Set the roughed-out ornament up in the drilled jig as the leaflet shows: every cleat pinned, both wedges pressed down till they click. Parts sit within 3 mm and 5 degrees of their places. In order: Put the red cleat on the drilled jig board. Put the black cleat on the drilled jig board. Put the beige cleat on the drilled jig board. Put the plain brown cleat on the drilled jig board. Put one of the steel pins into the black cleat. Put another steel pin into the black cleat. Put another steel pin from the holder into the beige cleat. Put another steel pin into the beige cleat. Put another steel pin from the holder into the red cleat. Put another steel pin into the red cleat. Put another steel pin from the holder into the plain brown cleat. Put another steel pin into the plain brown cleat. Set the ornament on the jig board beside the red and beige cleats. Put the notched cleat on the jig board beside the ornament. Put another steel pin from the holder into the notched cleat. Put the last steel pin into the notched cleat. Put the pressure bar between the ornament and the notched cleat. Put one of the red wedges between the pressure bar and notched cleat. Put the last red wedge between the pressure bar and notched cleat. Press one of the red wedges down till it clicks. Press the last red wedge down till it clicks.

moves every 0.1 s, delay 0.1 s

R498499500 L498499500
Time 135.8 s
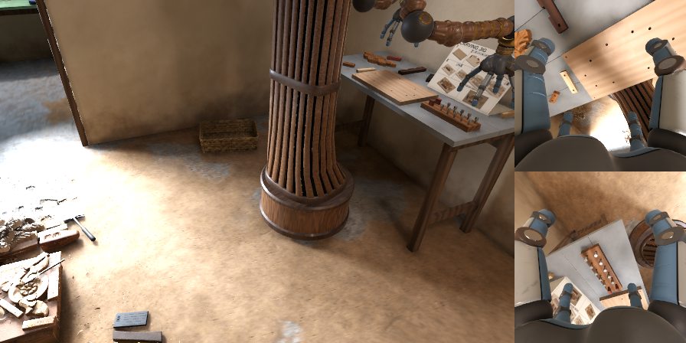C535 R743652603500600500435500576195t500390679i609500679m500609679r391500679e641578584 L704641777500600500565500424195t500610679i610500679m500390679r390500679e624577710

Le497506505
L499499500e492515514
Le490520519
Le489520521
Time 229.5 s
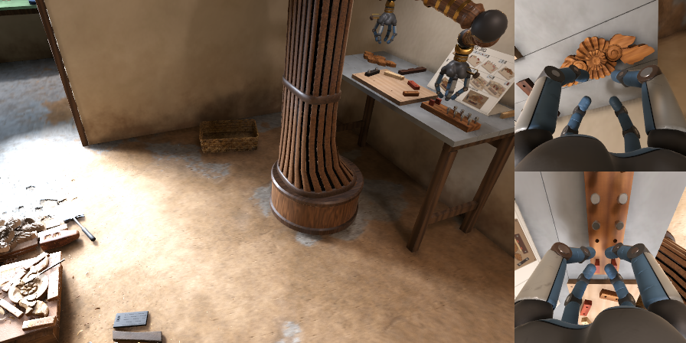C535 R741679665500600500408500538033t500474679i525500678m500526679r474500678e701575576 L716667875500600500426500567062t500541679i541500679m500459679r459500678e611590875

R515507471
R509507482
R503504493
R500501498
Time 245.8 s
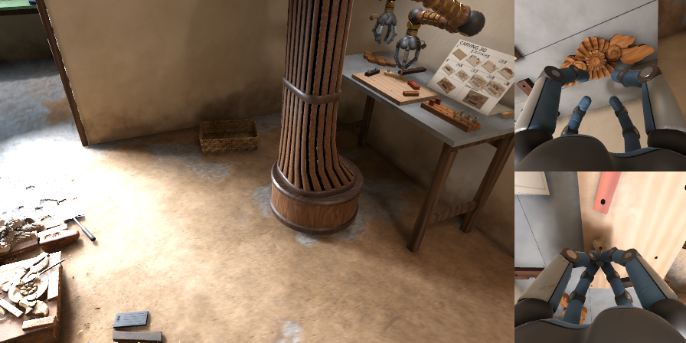C535 R718676770500600500407500538011t500485678i515500679m500515679r485499678e738593668 L716667876500600500426500567062t500541679i541500679m500459679r459500678e611590875

hold
R500499498
R500499497
hold
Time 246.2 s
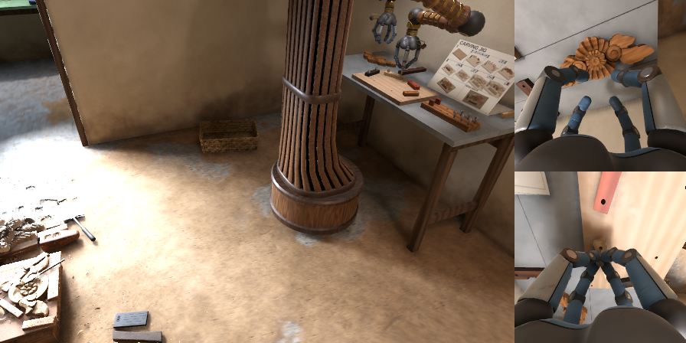C535 R718676770500600500407500538011t500485678i515500679m500515679r485499678e738593668 L716667876500600500426500567062t500541679i541500679m500459679r459500678e611590875

hold
hold
R499506499
R498512499
R498515499
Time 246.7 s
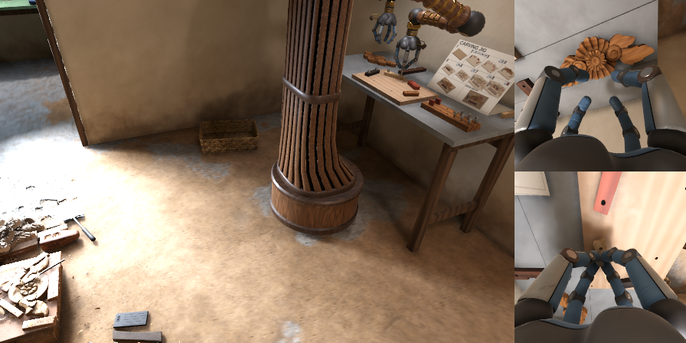C535 R718677770500600500407500538011t500485678i515500679m500515679r485499678e737594668 L716667876500600500426500567062t500541679i541500679m500459679r459500678e611590875

R499517499
R500517499
R500515498
R499508498
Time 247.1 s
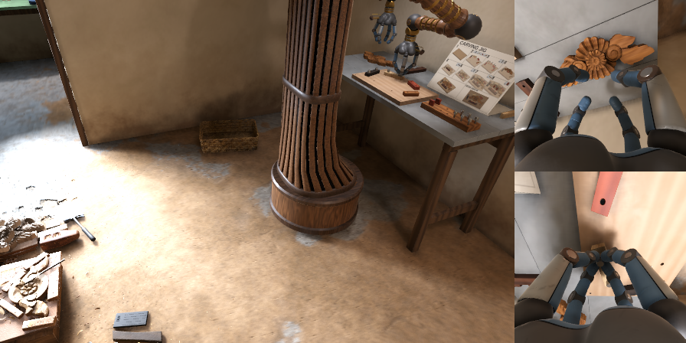C535 R718685770500600500407500538011t500485678i515500679m500515679r485499678e735597668 L716667876500600500426500567062t500541679i541500679m500459679r459500678e611590875

hold
R500499499
hold
Rt500504498i494500497m500493496r506500497
R499500499t500501499i498500499m500498499r502500499
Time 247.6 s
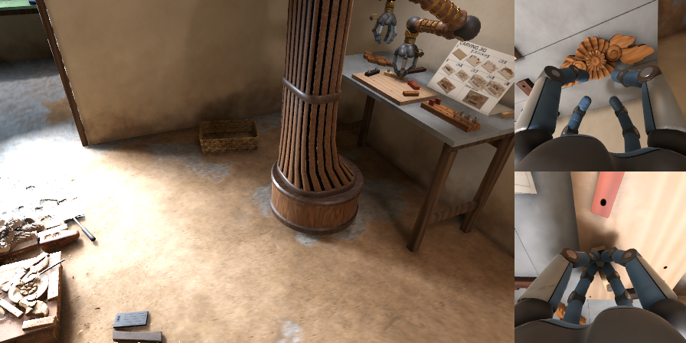C535 R718687769500600500407500538011t500485678i515500679m500515679r485499678e735598668 L716667876500600500426500567062t500541679i541500679m500459679r459500678e611590875

R499501499t500499500i501500500m500501500r499500500
Rt500499500r499500500
Rt500498500i502500500m500502500r498500500
Rt500497500i503500500m500503500r498500500
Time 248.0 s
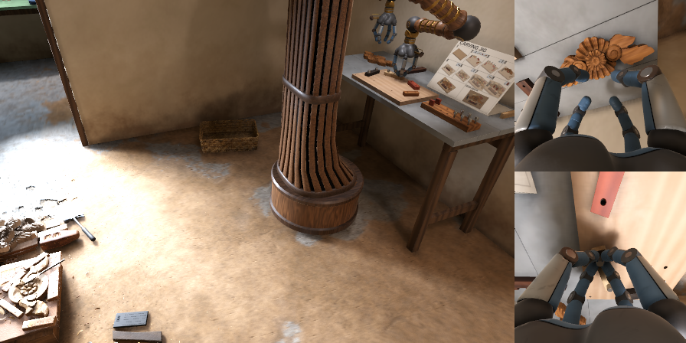C535 R718687770500600500407500538013t500484679i516500679m500516679r483499679e735598668 L716667876500600500426500567062t500541679i541500679m500459679r459500678e611590875

R499499498t500494500i507500500m500507500r494500500
R499491498t500490500i511500500m500511500r490501500
R500481497i508500500m500508500
R503477487t500496501m500504501r495501501e507487490
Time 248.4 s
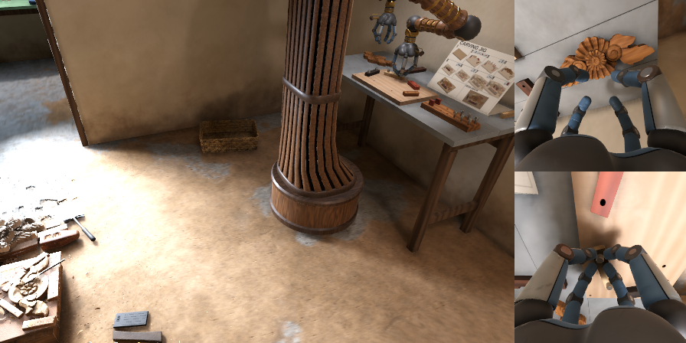C535 R717685769500600500407500538029t500476678i524500678m500524678r477500678e735598668 L716667876500600500426500567062t500541679i541500679m500459679r459500678e611590875

R507479473i501500501r499500501e508486477
R510487460t500501500
R512495451
R513498447
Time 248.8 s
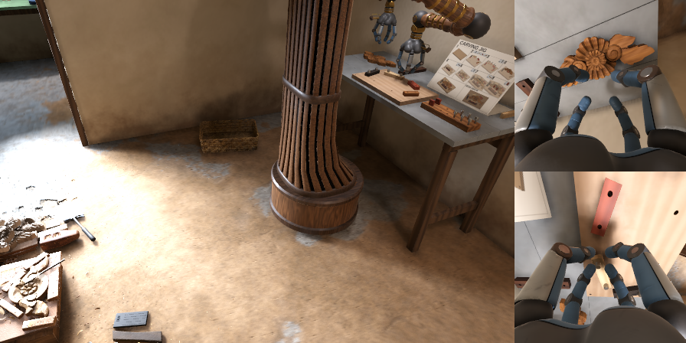C535 R721678756501600501407500538033t500474679i526500679m500526679r474500679e738593656 L716667876500600500426500567062t500541679i541500679m500459679r459500678e611590875

R514500447499501501500
R514501447e493489453
R513501447
R513501447
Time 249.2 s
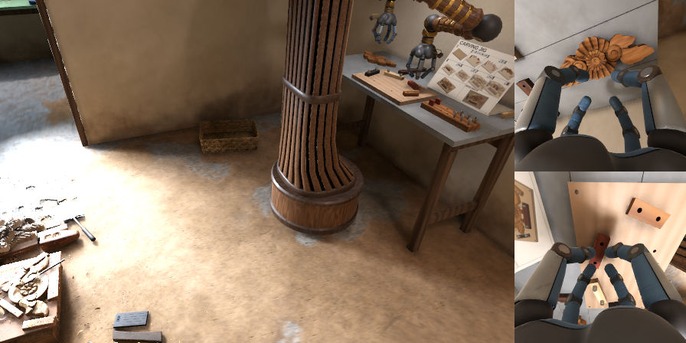C535 R728678733500600500408500538032t500474679i526500679m500526679r474500679e735590633 L716667876500600500426500567062t500541679i541500679m500459679r459500678e611590875

R514501447
R514501448
R514501447
R513501447
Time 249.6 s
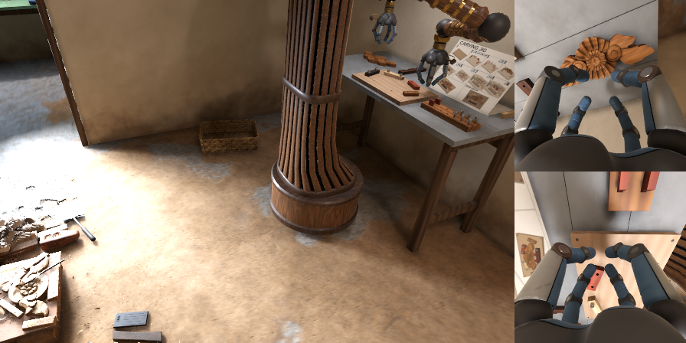C535 R734678709500600500408500538032t500474679i526500679m500526679r474500679e728584610 L716667876500600500426500567062t500541679i541500679m500459679r459500678e611590875

R514501447
R514501448
R514500448
R513500448
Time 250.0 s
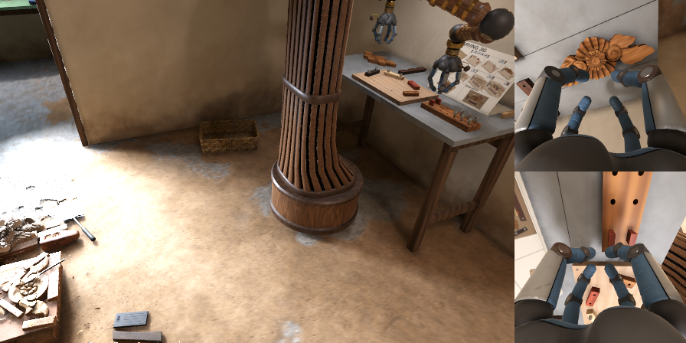C535 R740679686500600500408500538032t500474679i526500679m500526679r474500679e717577592 L716667876500600500426500567062t500541679i541500679m500459679r459500678e611590875

R513501448
R514501448e478481474
R513501448e479481477
R512502450
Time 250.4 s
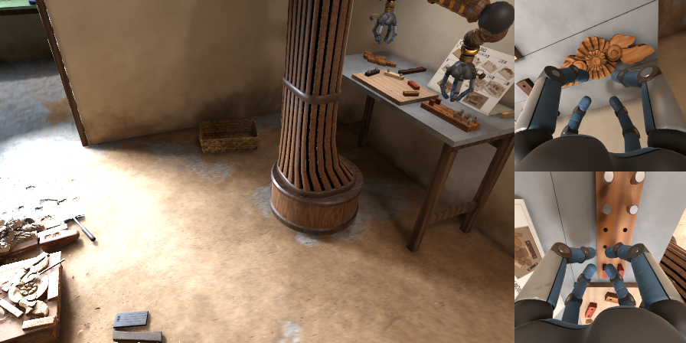C535 R747680663500600500408500538032t500474679i526500679m500526679r474500679e706569578 L716667875500600500426500567062t500541679i541500679m500459679r459500678e611590875

R511503456
R509506468
R505508480
R501505491
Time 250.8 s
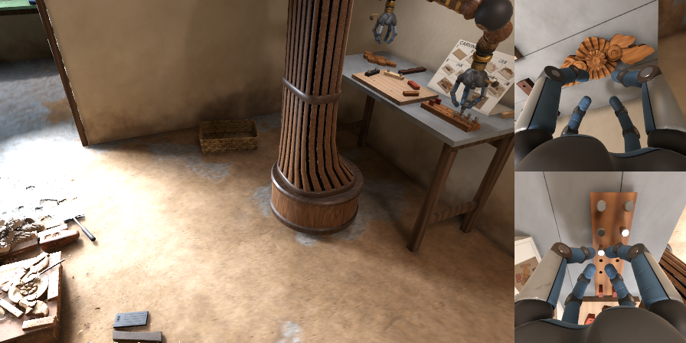C535 R751683645499600500408499538032t500474679i526500679m500526679r474500679e697564570 L716667875500600500426500567062t500541679i541500679m500459679r459500678e611590875

hold
R499499500
hold
hold
hold
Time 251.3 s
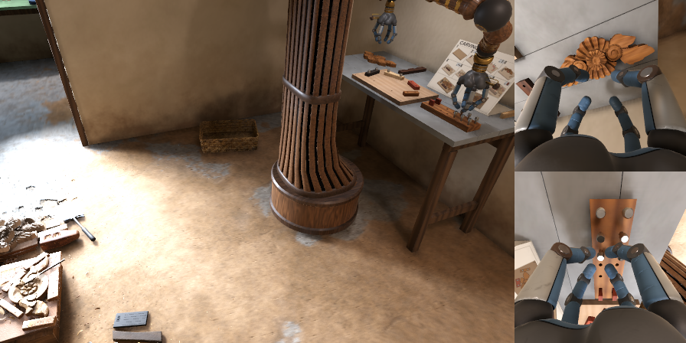C535 R752683644500600500408500538032t500474679i526500679m500526679r474500679e696564570 L716667875500600500426500567062t500541679i541500679m500459679r459500678e611590875

hold
R498499501
hold
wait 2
R499505500t500504501i494500500m500494500r506500500
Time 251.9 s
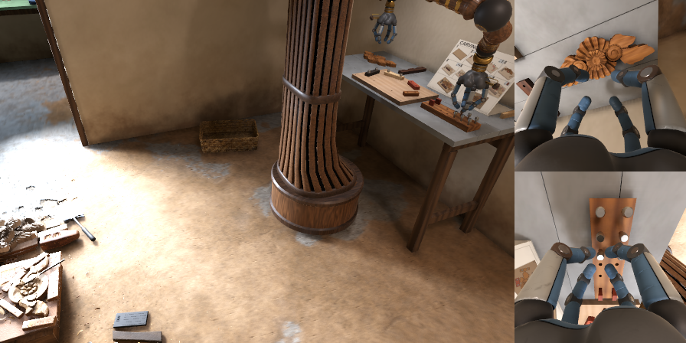C535 R751683644500600500408500538032t500474679i526500679m500526679r474500679e696564570 L716667875500600500426500567062t500541679i541500679m500459679r459500678e611590875

R499510500
R499511500t500505500m500494499r506500499
R499509500500500499500t500506499i494500499m500494499r506500499
R499505500t500506500i494500500m500494500r506500500
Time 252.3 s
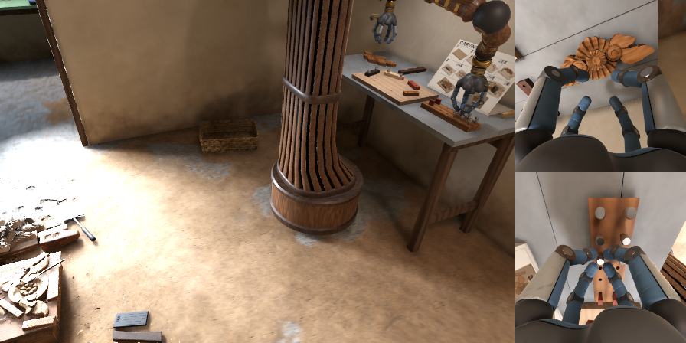C535 R751687644500600500408500538022t500479679i521500679m500520679r480500679e697567570 L716667875500600500426500567062t500541679i541500679m500459679r459500678e611590875

Rt500505500m500495500
Rt500505500i495500500m500495500r505500500
Rt500502499i497500499m500498499r502500499
Rt500504497i493500496m500493496r507500496
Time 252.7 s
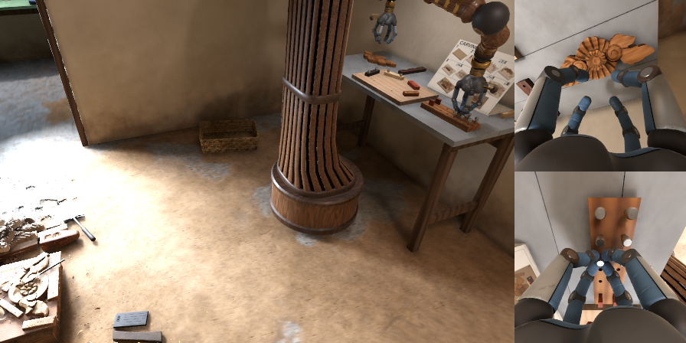C535 R751688644500600500408500538013t500484680i516500680m500516680r484500680e696568571 L716667875500600500426500567062t500541679i541500679m500459679r459500678e611590875

R499498500t500506496i490500494m500489494r510500494
R499491500m500490494
R499483500
R499482502m500491495
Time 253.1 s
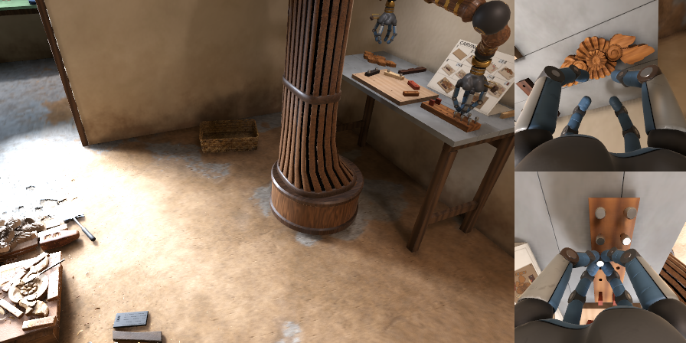C535 R751686644500600500408500539011t500485679i515500679m500515679r485500679e696567570 L716667875500600500426500567062t500541679i541500679m500459679r459500678e611590875

R497485508
R494489521
R491492534
R489494543
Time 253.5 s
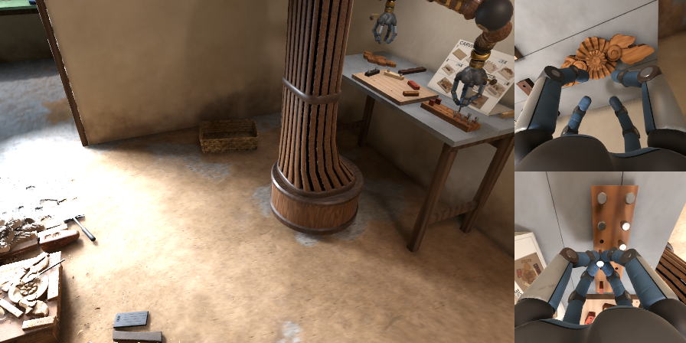C535 R750680651500600500408500539011t500485679i515500679m500515679r485500679e698564571 L716667875500600500426500567062t500541679i541500679m500459679r459500678e611590875

R487496548
R486497550
R487497550
R486496550e529514532
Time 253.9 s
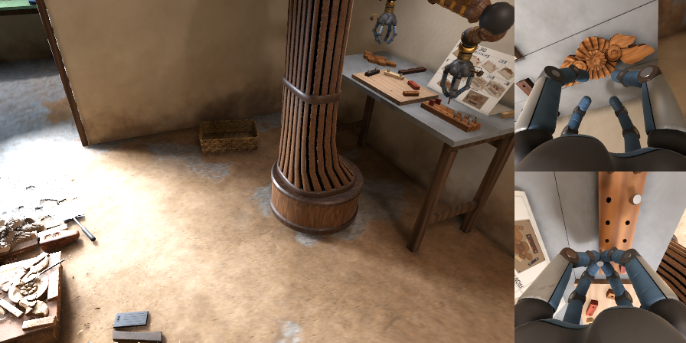C535 R745678672500600500408501539011t500485679i515500679m500515679r485500679e708569580 L716667876500600500426500567062t500541679i541500679m500459679r459500678e611590875

R486496550e529512534
R487497550
R487497550
R486497550
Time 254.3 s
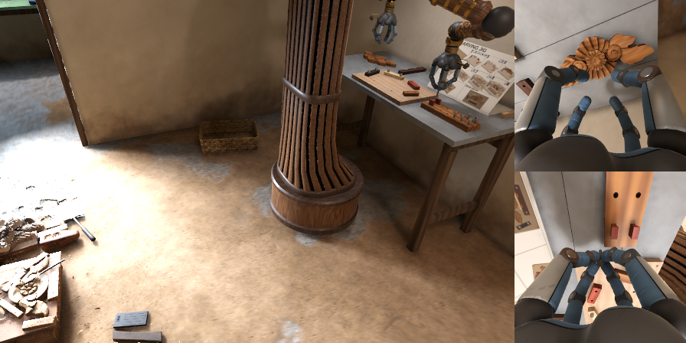C535 R739677695500600499408501539011t500485679i515500679m500515679r485500679e720575595 L716667876500600500426500567062t500541679i541500679m500459679r459500678e611590875

R487497549501500500500
R487497549
R486497549
R486497549
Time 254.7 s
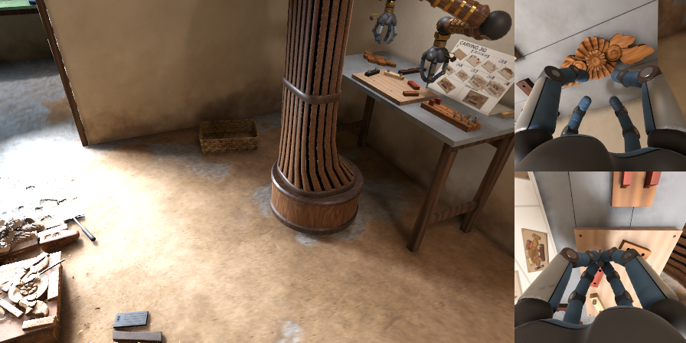C535 R733676718500600500408500539011t500485679i515500679m500515679r485500679e730582613 L716667876500600500426500567062t500541679i541500679m500459679r459500678e611590875

R487497548
R488498546
R489499542
R491502530
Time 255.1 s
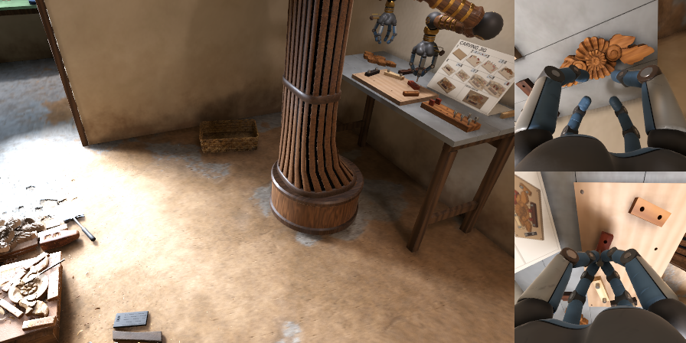C535 R728675739500600500408500539011t500485679i515500679m500515679r485500679e736588634 L716667876500600500426500567062t500541679i541500679m500459679r459500678e611590875

R494503518e504501522
R497502508e502500511
hold
hold
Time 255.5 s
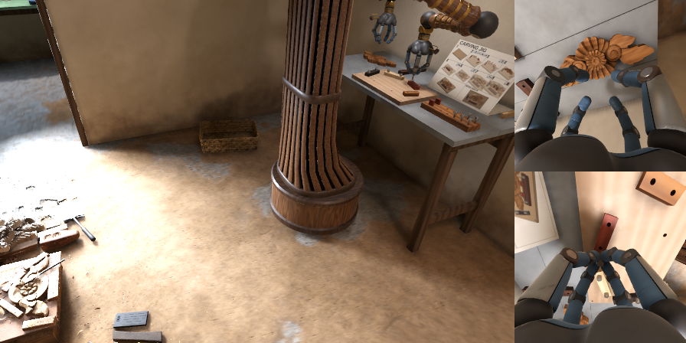C535 R726676747500600500408500539011t500485679i515500679m500515679r485500679e738589644 L716667876500600500426500567062t500541679i541500679m500459679r459500678e611590875

hold
hold
hold
R500500498
hold
